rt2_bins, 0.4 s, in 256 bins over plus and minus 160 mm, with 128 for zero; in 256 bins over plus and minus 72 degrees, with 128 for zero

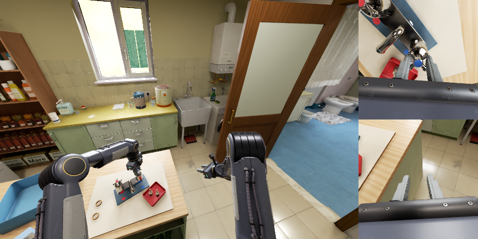R 561 -225 140, 64 43 -64, 56 -83 0, 34. L 602 191 135, 0 0 -100, 96 -30 0, 30. Base. Camera 64 -12 822, 85 -12 -51, -13 -99 0

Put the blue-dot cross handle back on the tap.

0 128 128 128 128 128 128 176 127 128 113 128 128 128 255 128 128 128
